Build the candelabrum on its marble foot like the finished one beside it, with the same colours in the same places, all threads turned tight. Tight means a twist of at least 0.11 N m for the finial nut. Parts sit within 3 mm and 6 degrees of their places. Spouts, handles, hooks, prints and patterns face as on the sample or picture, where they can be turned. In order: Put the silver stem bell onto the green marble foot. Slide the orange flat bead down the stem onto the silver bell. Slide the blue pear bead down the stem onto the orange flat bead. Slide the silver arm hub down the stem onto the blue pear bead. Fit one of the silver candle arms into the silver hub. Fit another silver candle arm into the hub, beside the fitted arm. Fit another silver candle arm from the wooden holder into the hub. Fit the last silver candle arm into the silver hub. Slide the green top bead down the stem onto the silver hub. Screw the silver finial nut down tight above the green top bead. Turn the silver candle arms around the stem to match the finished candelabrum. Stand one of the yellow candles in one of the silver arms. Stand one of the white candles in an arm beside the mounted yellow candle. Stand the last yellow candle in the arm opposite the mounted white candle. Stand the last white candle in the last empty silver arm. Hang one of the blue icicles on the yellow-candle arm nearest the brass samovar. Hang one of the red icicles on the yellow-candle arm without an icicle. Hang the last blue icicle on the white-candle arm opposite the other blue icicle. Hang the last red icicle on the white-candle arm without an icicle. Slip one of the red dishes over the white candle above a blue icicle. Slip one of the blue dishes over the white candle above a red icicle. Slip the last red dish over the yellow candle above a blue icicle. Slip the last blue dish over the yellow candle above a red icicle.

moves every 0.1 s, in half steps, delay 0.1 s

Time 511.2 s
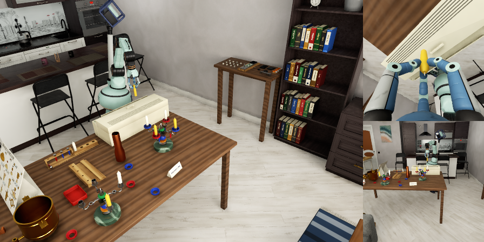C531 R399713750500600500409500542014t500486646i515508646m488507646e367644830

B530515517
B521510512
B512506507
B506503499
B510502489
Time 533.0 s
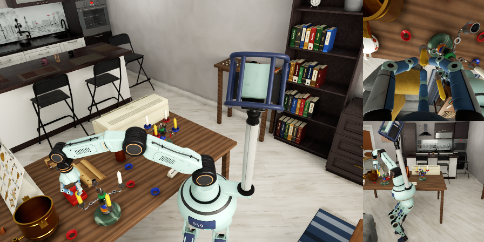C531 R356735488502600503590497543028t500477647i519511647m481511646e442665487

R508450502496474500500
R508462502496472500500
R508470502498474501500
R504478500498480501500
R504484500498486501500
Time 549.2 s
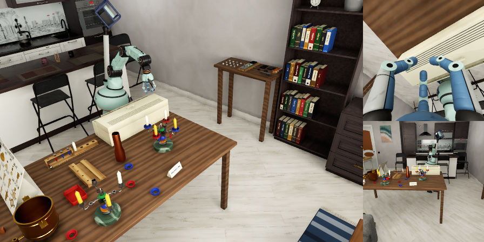C531 R421722741500600500403500525030t500477646i520512647m480511646e375660814

B430482503
B431482502
B431482502
B433482502
B435483502
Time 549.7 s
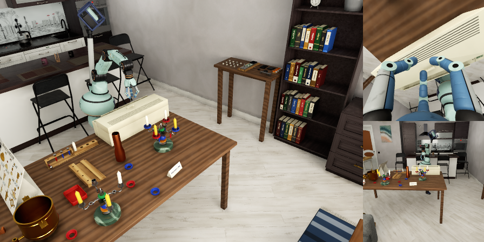C531 R390722719500600500403500524030t500477647i520512647m480511646e343660792

B439484502
B443485502
B447486502
B452487502
B457489502
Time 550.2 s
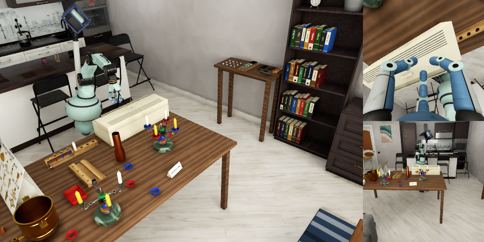C531 R363722699500600500403500523030t500477646i520512647m480511646e312660770

B463490501
B469492501
B475494501
B482495501
B489497500
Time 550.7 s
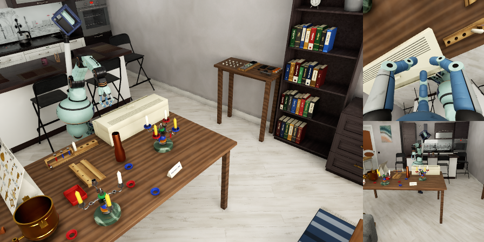C531 R350722691500600500403500523030t500477647i520512647m480511646e300660762

hold
hold
hold
R483512492500502500500
R458524479500506500500
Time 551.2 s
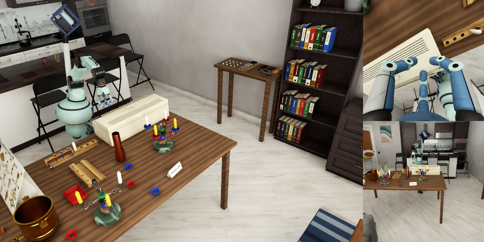C531 R348723689500600500403500523030t500477647i520512647m480511646e298660760

R437538469500510500500
R422548464500512500500
R412554459500512500500
R412552459500512500500
R412554459498512501500
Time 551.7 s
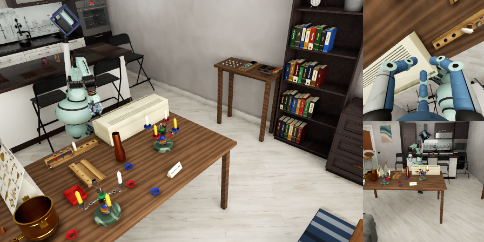C531 R327735679501600500406501533030t500477647i520512647m480511646e290658756

R415554460498512501500
R412554459500514500500
R412554459501514502500
R412554459499512503500
R415556460498512501500
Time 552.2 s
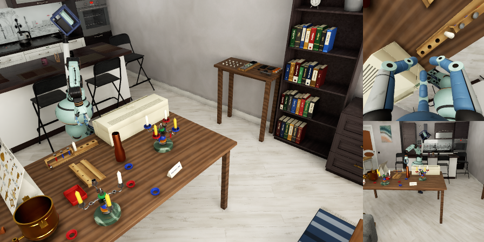C531 R304750668500600500410500545030t500477647i520512647m480511646e281662747

R415556460500514500500
R419558462500514500500
R433570470498512501500
R453578478498510501500
R475566487498508501500
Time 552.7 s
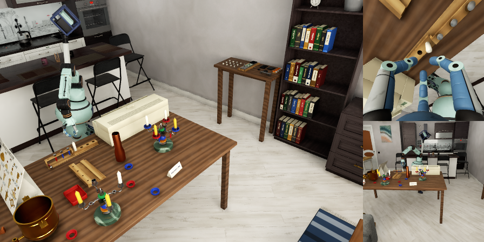C531 R286766659500600500416500554030t500477647i520512647m480511646e274668738

R492544495498506501500
R498522501
hold
R500500500
hold
R500502500
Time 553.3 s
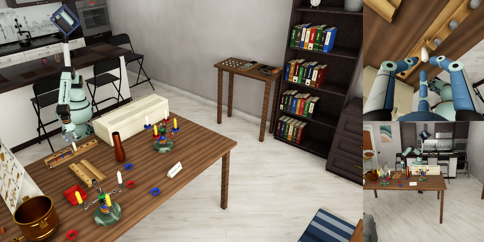C531 R284774658500600500418500557030t500477647i520512647m480511646e273673735

R499512498
R496524498
R496536498
R497542499
R500534500
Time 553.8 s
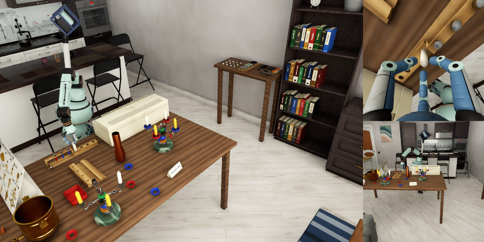C531 R283780657499600500418500557030t500477647i520512647m480511646e273676733

R501522502
R501512502
hold
hold
Rt500505500i495497500m504498500
hold
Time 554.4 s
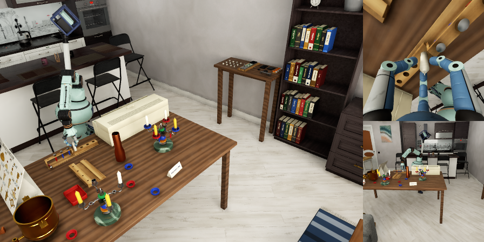C531 R283784658500600500418500557030t500477647i520512647m480511646e274678732

Rt500505500i495497500m504498500
Rt500505500i495497500m504498500
Rt500505500i495497500m504498500
Rt500505500i497498500m504498500
Rt500503499i495497497m504497498
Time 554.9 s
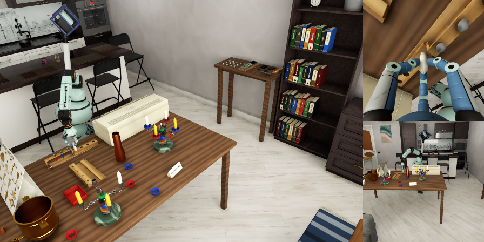C531 R283784658500600500418500557017t500484647i514508648m485509647e274678732

Rt500507496i488493493m511494494
Rt500512493i483490489m516490490
Rm516491490
hold
hold
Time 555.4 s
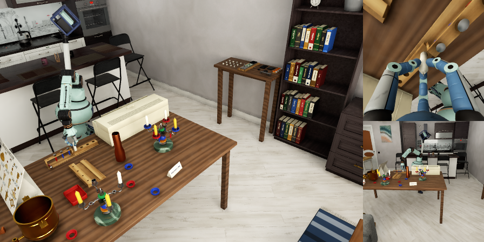C531 R283784658500600500418500557014t500486646i513507647m486508646e274678732

R500480500
R500460500
R501444502500498500500
R506436506502496499500
R520422520502492499500
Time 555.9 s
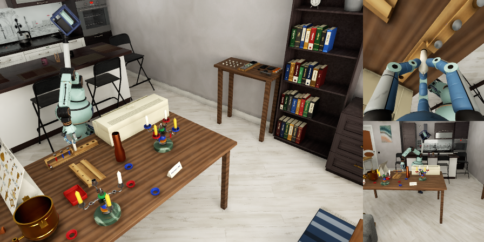C531 R283777658500600499418500557014t500486646i513507647m486508646e273674734

R534412535500488500500
R546410546500488500500
R550412551501488502500
R550414551501488502500
R550416551502488499500
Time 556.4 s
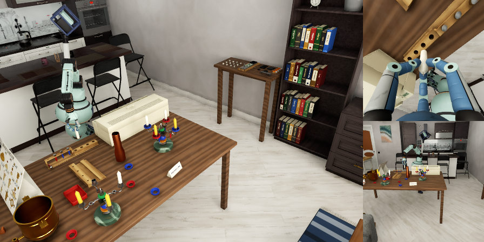C531 R294752669499600499412500547014t500486646i513507647m486508646e278657750

R550414551502488499500
R550414551500486500500
R550414551501486502500
R550416551503488501500
R547420548502488499500
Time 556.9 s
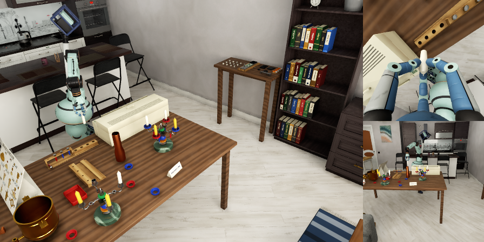C531 R306731682499600499407500537014t500486646i513507647m486508646e280648762

R544426546502490499500m516493491
R534442535502492499500
R524462523500494500500
R511482510
hold
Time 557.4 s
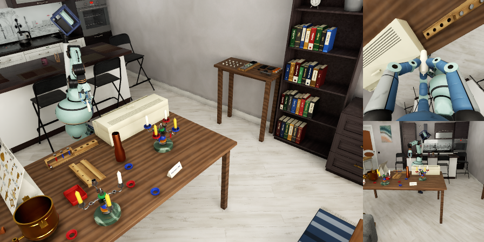C531 R316714693500600499404500529014t500486646i513507647m486508646e281643772

hold
hold
hold
B503501500
B509502500
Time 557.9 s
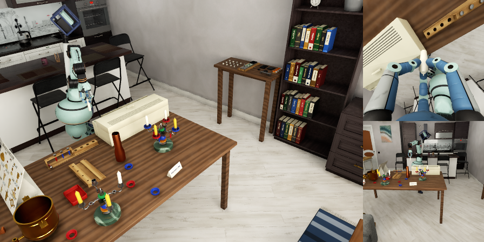C531 R316713693500600500404500529014t500486646i513507647m486508646e282643772

B516504499
B524506499
B531508499
Ri483492490 B536510499
R501500502 B542511498
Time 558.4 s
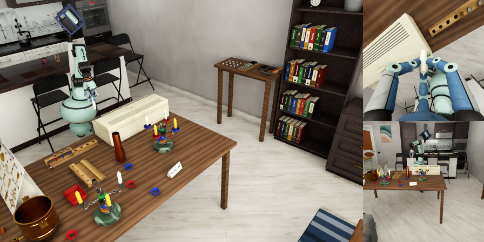C531 R325713700500600500404500529014t500486646i513507647m486508646e290643778

B547512498
B553513498
B557515498
B560516498
B564516497
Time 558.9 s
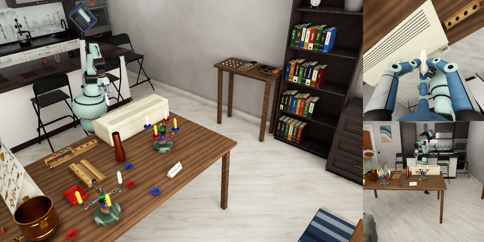C531 R348713716500600500404500530014t500486646i513507647m486508646e311643794

B566517497
B569518497
B570518498
B571518497
B570518497
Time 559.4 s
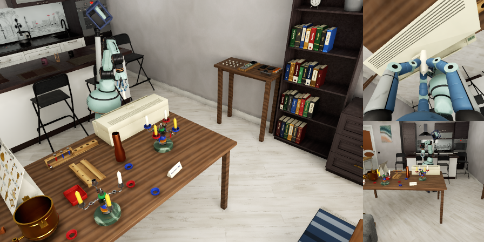C531 R378713738500600500405500531014t500486646i513507647m486508646e341643815

B569518497
B567517498
B566517498
B563516498
B560515497
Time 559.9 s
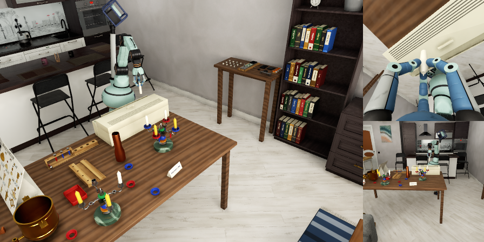C531 R408713759500600500405500531014t500486646i513507647m486508646e372643837

B555514497
B550513498
B545512499
B539510499
B534509498
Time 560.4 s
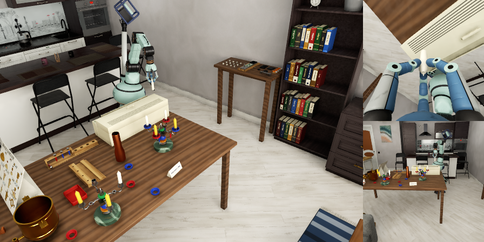C531 R431713774500600500405500532014t500486646i513507647m486508646e397643853

B528507499
B521505499
B514503500
B506502500
hold
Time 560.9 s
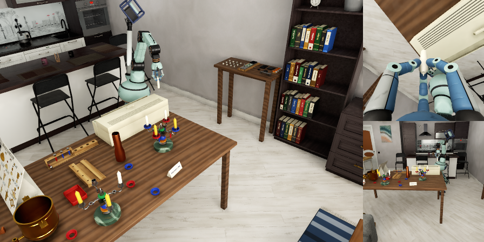C531 R441713781500600499405500533014t500486646i513507647m486508646e409643861

hold
hold
hold
hold
hold
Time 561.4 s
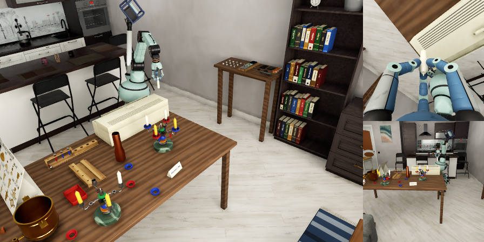C531 R440713781500600500405500533014t500486646i513507647m486508646e409643861

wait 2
B504500498
B508499495
B512498492
B515498489
B519498487
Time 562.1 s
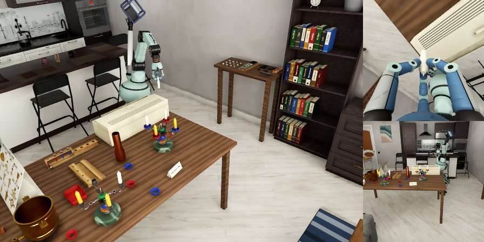C531 R442713781500600500406500534014t500486646i513507647m486508646e413643862

B523497485
B526496482
B529496480
B533496477
B537495475
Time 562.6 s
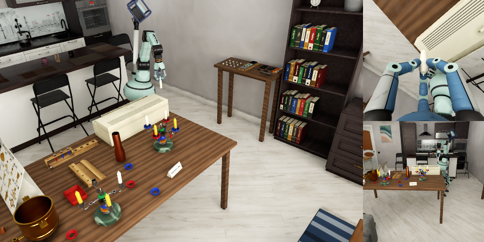C531 R446713780500600500408500540014t500486646i513507647m486508646e421643863

B540494473
B543494471
B546493469
B549493467
B552492465
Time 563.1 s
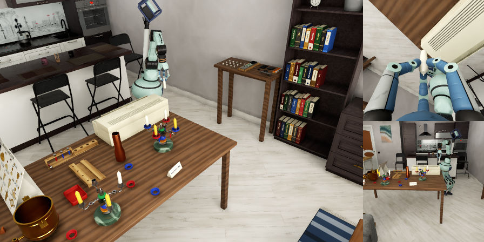C531 R455713778500600500413500549014t500486646i513507647m486508646e439643863

B555492463
B557491461
B560491459
B562490457
B564490457
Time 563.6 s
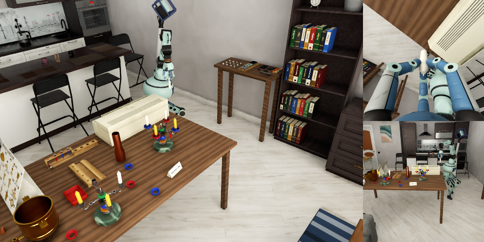C531 R466713774500600500421500561014t500486646i513507647m486508646e462643861

B566490456
B568489454
B568489453
B571489452
B572489451
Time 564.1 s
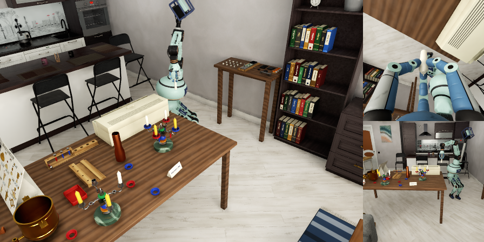C531 R480713767500600500434500575014t500486646i513507647m486508646e496643851

B573488451
B574488450
B575487449
B575487448
B574488449
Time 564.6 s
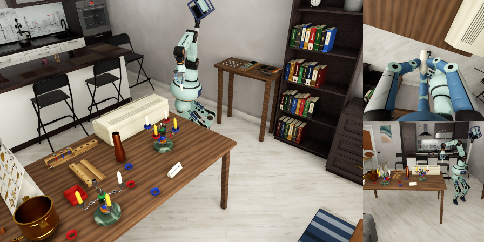C531 R492713758500600500447500585014t500486646i513507647m486508646e519643840

B576488448
B576488448
B574488450
B575487449
B574488450
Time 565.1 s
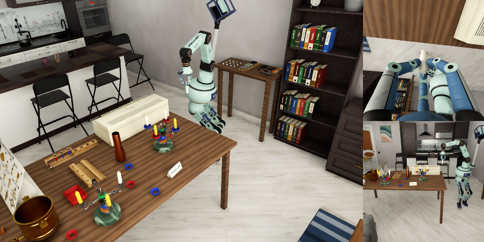C531 R503713745500600500465500594014t500486646i513507647m486508646e544643821

B573488450
B572488451
B571489452
B569489453
B567489454
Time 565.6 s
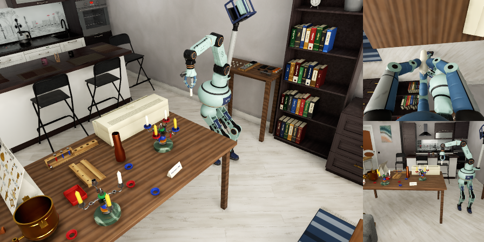C531 R510713731500600500483500599014t500486646i513507647m486508646e566643797

B567490455
B564490457
B562490458
B560491459
B557492461
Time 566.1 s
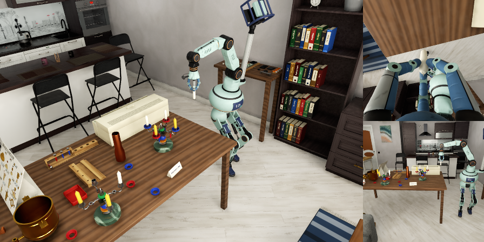C531 R515713716500600500501500600014t500486646i513507647m486508646e583643769

B555492462
B553492464
B549492467
Ri483493491m517493491 B546493469
B543494471
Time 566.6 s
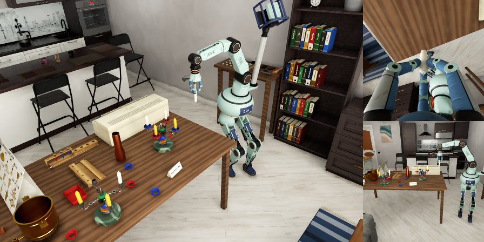C531 R517713705500600500515500599014t500486646i513507647m486508646e591643749

B541495472
B538495474
B534495477
B530496480
B527496482
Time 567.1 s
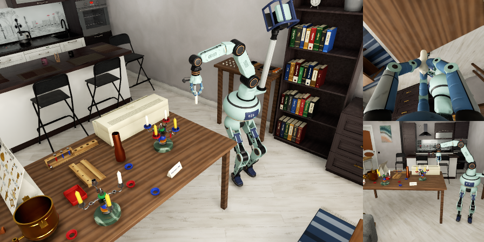C531 R518713697500600500524500597014t500486646i513508647m486508646e595643736

B524497484
B520498486
B516498489
B512498492
B508499494
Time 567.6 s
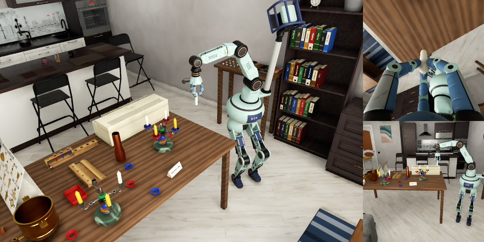C531 R518713692500600500529500596014t500486646i513508647m486508646e597643727

B504500497
hold
hold
hold
hold
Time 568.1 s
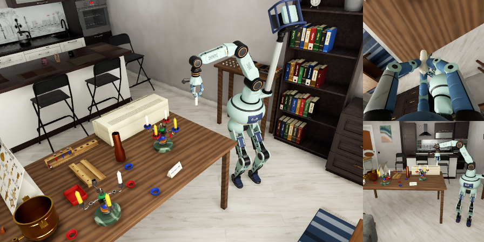C531 R518713692500600500530500595014t500486646i513508647m486508646e597643725

hold
hold
hold
B501500499
B505501495
B511502489
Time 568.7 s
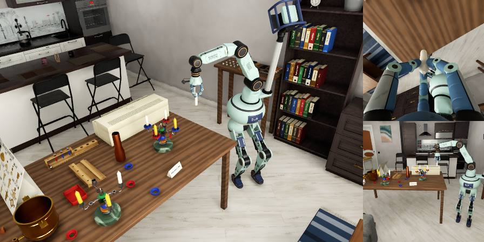C531 R517713692500600500530500595014t500486646i513508647m486508646e597643725

B518502483
B524503477
B530503471
B535504465
B541504460
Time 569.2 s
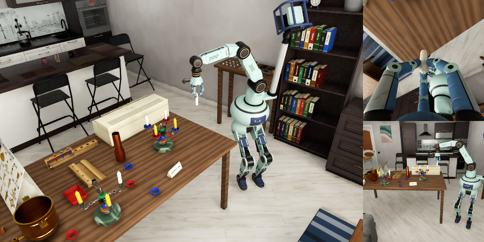C531 R519713691500600500538500592014t500486646i513508647m486508646e600643719

B546505455
B551505450
B555505446
B558505443
B562505439
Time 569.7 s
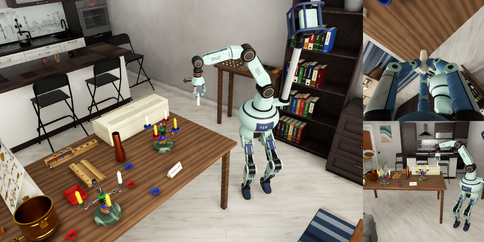C531 R521713690500600500555500584014t500486646i513508647m486508646e606643702

B565505436
B569505432
B570506431
B572506430
B573505429
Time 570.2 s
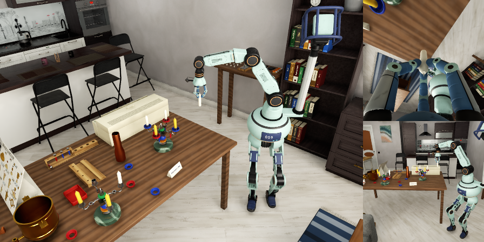C531 R524713687500600500574500568014t500486646i513508647m486508646e609643679

B574505428
B572505429
B571506429
B572506429
B570505432
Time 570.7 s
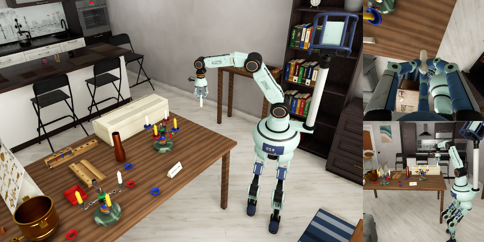C531 R526713684500600500589500545014t500486646i513508647m486508646e606643652

B568505434
B565505436
B560505440
B558505443
B553505448
